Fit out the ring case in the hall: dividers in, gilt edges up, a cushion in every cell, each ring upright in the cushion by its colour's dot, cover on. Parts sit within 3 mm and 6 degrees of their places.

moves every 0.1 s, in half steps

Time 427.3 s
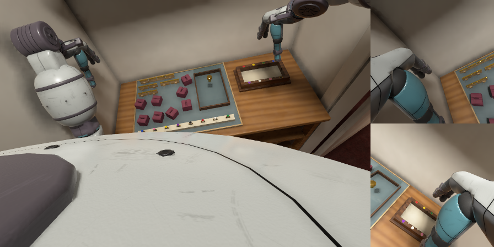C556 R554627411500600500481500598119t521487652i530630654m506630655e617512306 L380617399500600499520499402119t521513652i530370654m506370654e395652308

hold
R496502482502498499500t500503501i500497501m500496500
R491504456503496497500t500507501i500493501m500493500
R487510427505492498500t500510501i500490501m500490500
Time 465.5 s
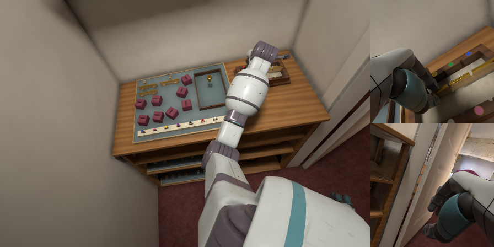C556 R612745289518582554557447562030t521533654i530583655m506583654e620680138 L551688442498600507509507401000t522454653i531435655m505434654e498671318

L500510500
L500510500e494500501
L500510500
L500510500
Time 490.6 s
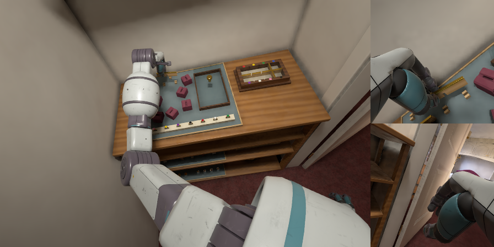C556 R612745289518582554557447562030t521533654i530583655m506583654e620680138 L432673448492599511494511401000t522454652i531435655m506433654e429648306

L559452500500538500500
L583462500500536500500
L600476499500532500500e517500519
L607486499500530500500
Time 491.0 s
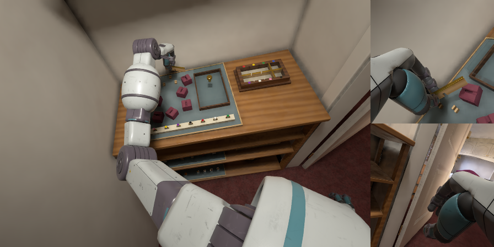C556 R612745289518582554557447562030t521533654i530583655m506583654e620680138 L448664448494599513469511405000t522454652i531435654m506433654e429645309

L609496500502528499500
L607498500502528499500
L609500500499530498500
L609500500499532498500
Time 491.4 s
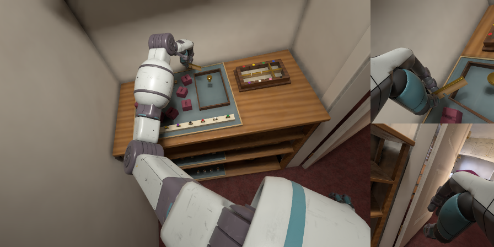C556 R612745289518582554557447562030t521533654i530583655m506583654e620680138 L471664448497599515450511414000t522454652i531435654m506433654e434646314

L609500500500532500500
L609500500502530499500
L609500500502530499500
L607502500500530500500
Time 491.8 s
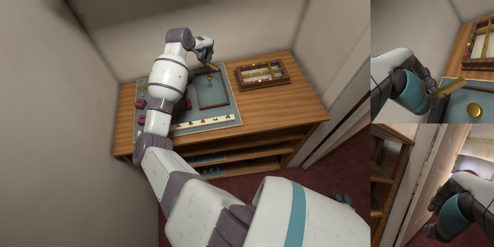C556 R612745289518582554557447562030t521533654i530583655m506583654e620680138 L495664447500599516432511428000t522454652i531435654m506433654e442646320

L607502500500528500500e555508535
L609506500502528499500
L607510500502530499500
L606512501500530500500
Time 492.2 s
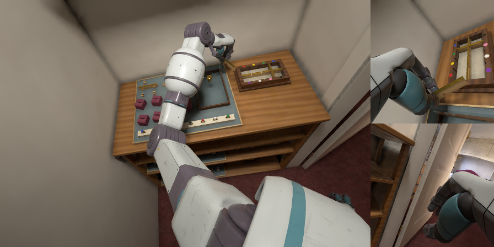C556 R612745289518582554557447562030t521533654i530583655m506583654e620680138 L518665447502599516418511444000t522454652i531435654m506433654e453647328

L605520499500532500500
L605526499502534499500t503479493
L600532499502534499500
L598538500500534500500
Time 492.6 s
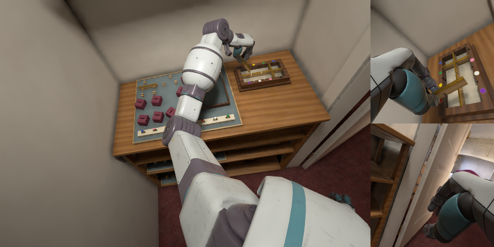C556 R612745289518582554557447562030t521533654i530583655m506583654e620680138 L540671447506599515407511466000t522454653i531435655m506433654e467647335

L595540502501532502500
L590540500503530501500
L570534500502520499500
L546528499500512500500
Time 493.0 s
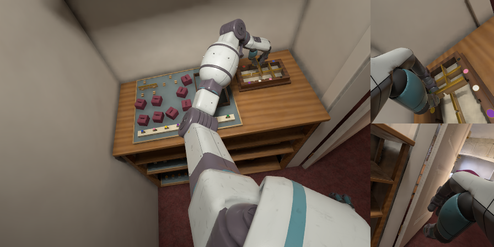C556 R612745289518582554557447562030t521533654i530583655m506583654e620680138 L559679447508599514402510486000t522454653i531435655m506433654e482646340

L520514500
hold
hold
L500498500
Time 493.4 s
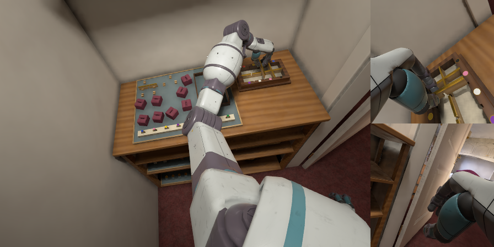C556 R612745289518582554557447562030t521533654i530583655m506583654e620680138 L561681447508599514401510488000t522454653i531435655m506433654e484646341

hold
L503502501
L503506501498502501500
L503506501
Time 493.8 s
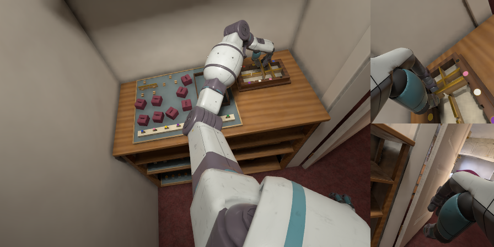C556 R612745289518582554557447562030t521533654i530583655m506583654e620680138 L561681447508599514401510488000t522454653i531435655m506433654e485646341

L503504501
L503504501
L503504501
L502506499
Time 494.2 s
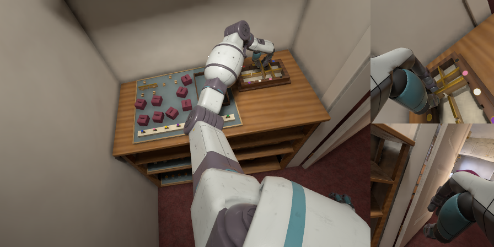C556 R612745289518582554557447562030t521533654i530583655m506583654e620680138 L562682447508599513401510489000t522454653i531435655m506433654e486646341

L501508497498500501500
hold
hold
Lt504479492i498517493
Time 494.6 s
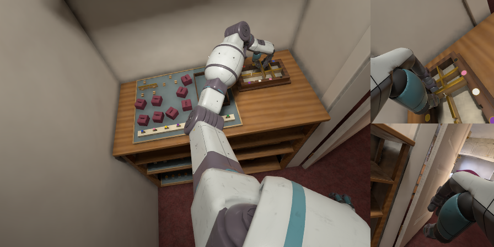C556 R612745289518582554557447562030t521533654i530583655m506583654e620680138 L562683447508599513401509489000t522454653i531435655m506433654e486646341

hold
hold
L498502501
L498504501
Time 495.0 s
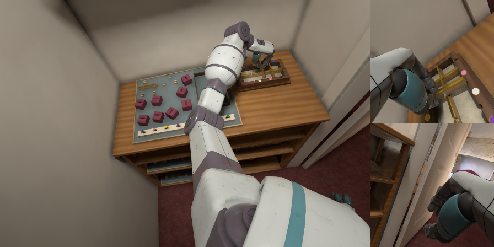C556 R612745289518582554557447562030t521533654i530583655m506583654e620680138 L562684447508599513401509489000t522454653i529435655m506433654e486646341

L500506500498498501500
L501508502
L501510502498500501500
L501512502496500502500
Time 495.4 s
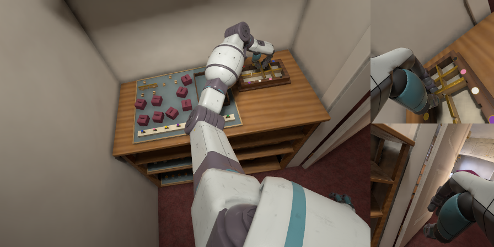C556 R612745289518582554557447562030t521533654i530583655m506583654e620680138 L562685447507599511401509488000t522454653i529435655m506433654e487646341

L501516502494500501500
L500518504493500499500
L501502502500500500500
L501496502501500502500
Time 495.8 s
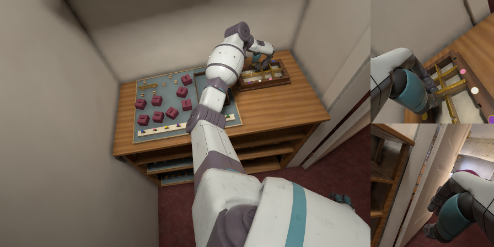C556 R612745289518582554557447562030t521533654i530583655m506583654e620680138 L562685447507599510401508488000t522454653i529435655m506433654e488645342

L501498502500500500500
hold
hold
hold
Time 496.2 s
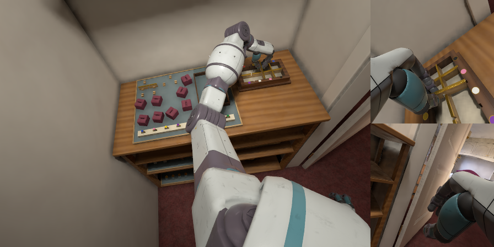C556 R612745289518582554557447562030t521533654i530583655m506583654e620680138 L562685447507599510401508488000t522454653i529435655m506433654e488645342

L500500500497500499500
L500498500493500499500
L500496500489500500500
L500496500489500500500
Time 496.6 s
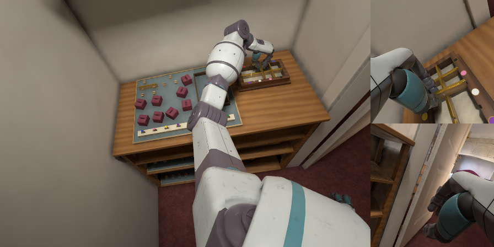C556 R612745289518582554557447562030t521533654i530583655m506583654e620680138 L562685447508600504401508488000t522454653i529435655m506433654e489643343

L500496500491500500500
L500496500491500500500
L500494500491500500500
L500498500
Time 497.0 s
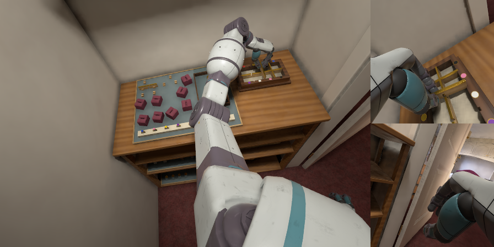C556 R612745289518582554557447562030t521533654i530583655m506583654e620680138 L562684447508600498401508487000t522454653i529435655m506433654e492641346

L500500500498500501500
hold
hold
hold
L500502500
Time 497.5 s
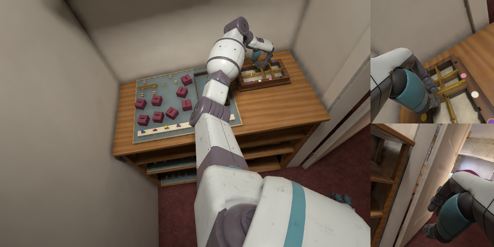C556 R612745289518582554557447562030t521533654i530583655m506583654e620680138 L562684447508600498401507487000t522454653i529435655m506433654e492640346

L500504500
L500504500497500499500
L500506500496500500500
L500508500496500500500
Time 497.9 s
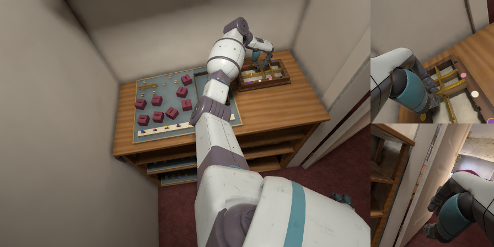C556 R612745289518582554557447562030t521533654i530583655m506583654e620680138 L562685447508600496401508487000t522454653i529435655m506433654e493640346

L499510503494500501500
L499512503493500499500
L499512503494500501500
L499512503496500500500
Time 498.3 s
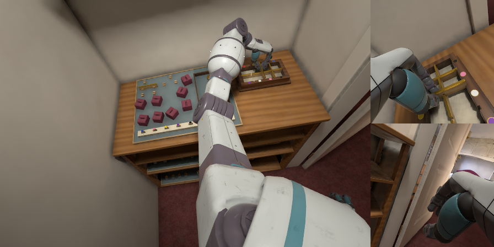C556 R612745289518582554557447562030t521533654i530583655m506583654e620680138 L562687447508599492401507487000t522453653i529435655m506433654e496637348

L499512503
L498512501498498501500
L500512500
L500512500
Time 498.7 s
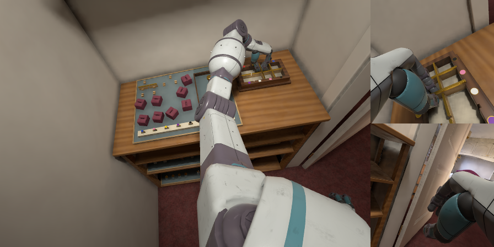C556 R612745289518582554557447562030t521533654i530583655m506583654e620680138 L562689448508599490401507486000t522454653i529435655m506433654e497637348

L498512501500500500500
L498508501
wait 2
Lt502486495i500511495m500505498
Lt500497499i500503499m500501500
Lt500501500i500499500m500499500
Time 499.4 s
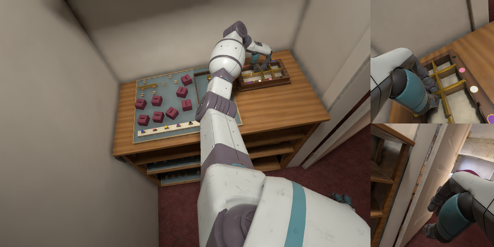C556 R612745289518582554557447562030t521533654i530583655m506583654e620680138 L562691448508599490401507487001t522454653i529434655m505432655e497637348

hold
Lt500501500i500499500
Lm500499500
Lt500504500i500497500m500496500
L500496500t500508500i500489499m500491499
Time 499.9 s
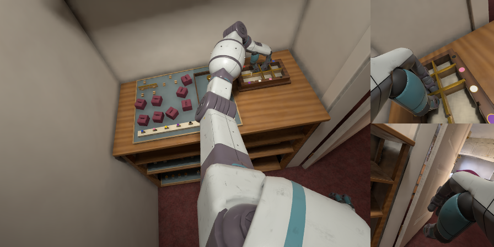C556 R612745289518582554557447562030t521533654i530583655m506583654e620680138 L562691448508599490401507486008t521458653i529431655m505428654e497637348

L496476500t500509500i500487499m500489499
L484454498500496500500t500506500i501491499m500493500
L455444498503484501500t500501500i501497500
L429448497503476501500
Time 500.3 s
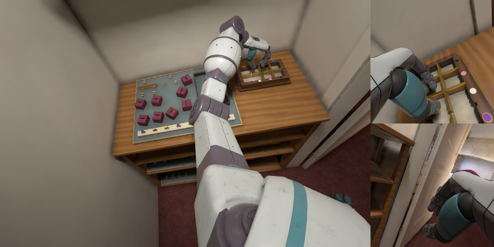C556 R612745289518582554557447562030t521533654i530583655m506583654e620680138 L556682447508599492402506479024t521464653i530420654m505420654e491639347

L411454496503468501500
L406462496501466502500
L400474496501466502500
L396482498503470501500
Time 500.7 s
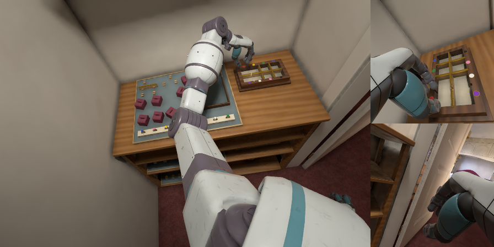C556 R612745289518582554557447562030t521533654i530583655m506583654e620680138 L535675447508600496410505456023t521464653i530420654m505420654e472643339

L391490496501472502500
L391494496501474502500
L389496497502476504500
L391500496502476504500
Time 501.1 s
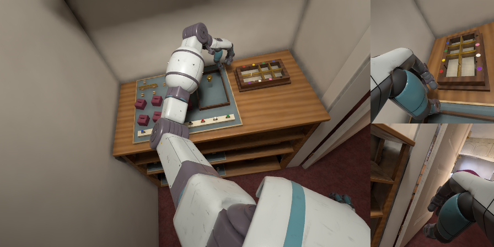C556 R612745289518582554557447562030t521533654i530583655m506583654e620680138 L512673447507600499420505440023t521464653i530420654m505420654e455644331

L392500498503474501500
L392502498503472501500
L391502496502472504500
L391500496502470504500
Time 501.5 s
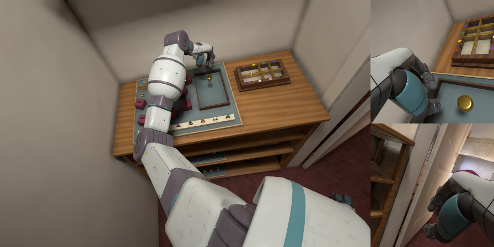C556 R612745289518582554557447562030t521533654i530583655m506583654e620680138 L489673446505600502434505425023t521464653i530420654m505420654e441644322

L391500496502470504500
L392502498503470503500
L392500498503472503500
L392502498502472504500
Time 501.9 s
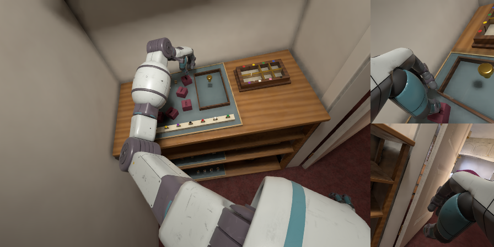C556 R612745289518582554557447562030t521533654i530583655m506583654e620680138 L465673446503600505451506413023t521464653i530420654m505420654e431643314

L392502498502470505500
L392506498502470505500
L391510496502470504500
L391514496502470504500
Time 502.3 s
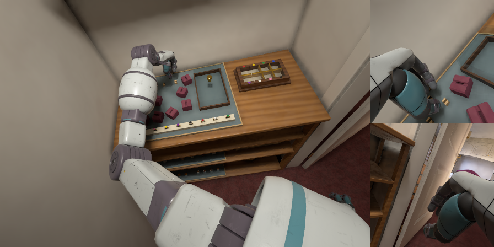C556 R612745289518582554557447562030t521533654i530583655m506583654e620680138 L442674445500600506472506404023t521464653i530420654m505420654e424641308

L394516497502470505500
L394518499504470505500
L394522499504472505500
L394526497502472504500
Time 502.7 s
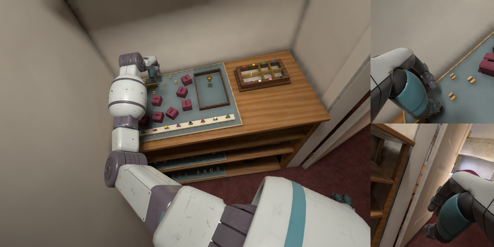C556 R612745289518582554557447562030t521533654i530583655m506583654e620680138 L419678445496600508492508401023t521464653i530420654m505420654e421641303

L398528497502470504500
L405530498502472505500
L427526498502480505500
L450516500502488504500
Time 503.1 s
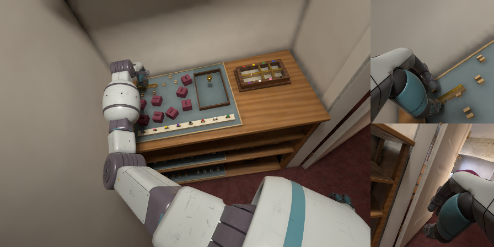C556 R612745289518582554557447562030t521533654i530583655m506583654e620680138 L401683444493599509509509401023t521464653i530420654m505420654e420641302

L476508500
hold
hold
hold
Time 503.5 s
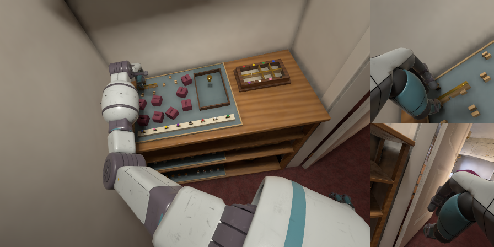C556 R612745289518582554557447562030t521533654i530583655m506583654e620680138 L399684444492599509511509401023t521464653i530420654m505420654e420641302

L501518502t500499500m500501500
L500534504t500496500i500504500m500505500
L502538504
L501530502t500497500i500504500m500505500
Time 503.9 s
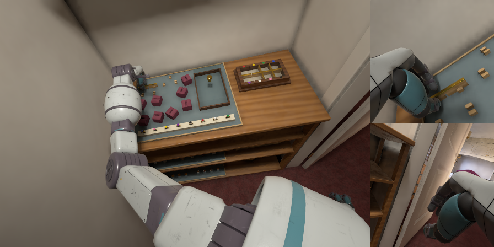C556 R612745289518582554557447562030t521533654i530583655m506583654e620680138 L399690445492599508511509401016t521460653i530424654m505424654e421643302

L500518500t500497500i500504500m500505500
L499506498i500504500m500505500
Lt500497500i500504500m500505500
Lt500497500i500504500m500505500
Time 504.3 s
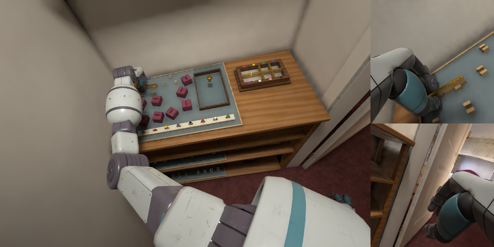C556 R612745289518582554557447562030t521533654i530583655m506583654e620680138 L399691445492599509510509401007t522457653i530428654m505430654e422643302

Lt500497500i500504500m500505500
Lt500497500i500504500m500505500
L500502500t500496500i500505500m500500499
L502498499t500501500i500503500m501502499
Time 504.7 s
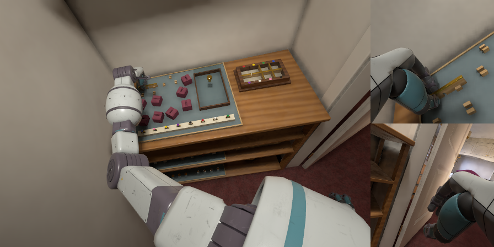C556 R612745289518582554557447562030t521533654i530583655m506583654e620680138 L399691445492599509510509401003t522455653i530432655m505432655e422643302

L506478499500502500500t501492498i500504498m501505498
L515454500500506500500t502484495i499509496m501508497
L544438500500516500500t502476491i499513494m500508496
L572438499500524500500t502478491
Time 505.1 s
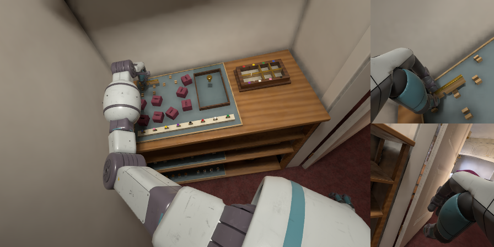C556 R612745289518582554557447562030t521533654i530583655m506583654e620680138 L405682445492599509503510401000t522453653i529433654m506434654e420641302

L588436500503530501500t502478491i500514494m501508496
L592436501502532499500t502479492
L595442502500534500500
L599450502500536500500e504488520
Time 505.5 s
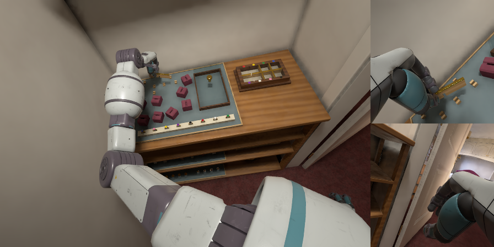C556 R612745289518582554557447562030t521533654i530583655m506583654e620680138 L425669445493599512479511403000t522453652i530433654m507434654e418639302

L604458502500536500500e510492522
L606464501499534498500
L607474500499532498500
L610482501502532499500
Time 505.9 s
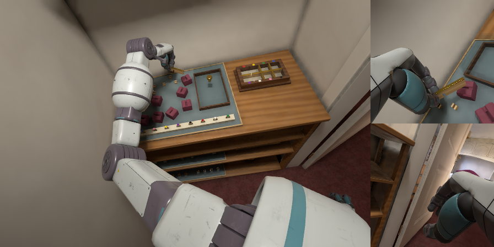C556 R612745289518582554557447562030t521533654i530583655m506583654e620680138 L448663445496599514456511411000t522453652i530433654m507434654e420637307

L613488502502530499500
L613492502499530498500
L613496502499530498500
L613500502502530499500
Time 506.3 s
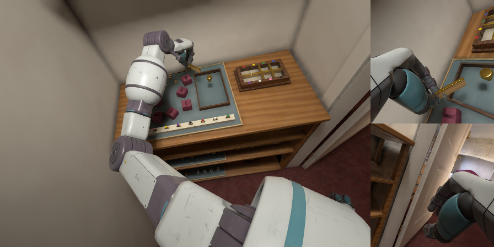C556 R612745289518582554557447562030t521533654i530583655m506583654e620680138 L471662445499599515438511422000t522453652i530433654m507434654e425637313

L612500501502530499500
L610500501500530500500
L611502503500530500500
L611506503502530499500
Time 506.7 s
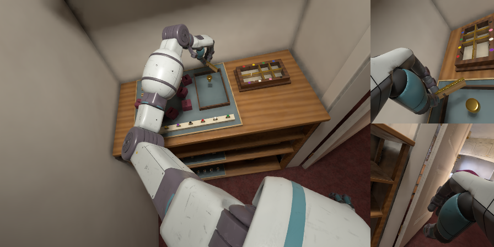C556 R612745289518582554557447562030t521533654i530583655m506583654e620680138 L495662446501599515422510438000t522453652i530433654m507434654e434639321

L612512501502530499500
L610516501500530500500
L608522502500532500500
L606528501502534499500
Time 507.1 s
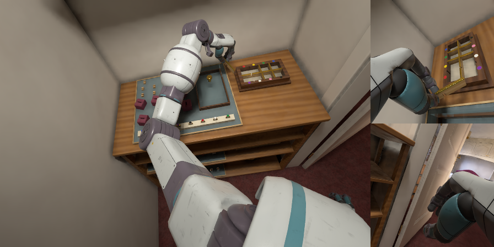C556 R612745289518582554557447562030t521533654i530583655m506583654e620680138 L518666446504599515410510457000t522453652i530433654m507434654e447641329

L604538502502534499500
L599542502500534500500
L597548501500532500500
L590548501502528499500
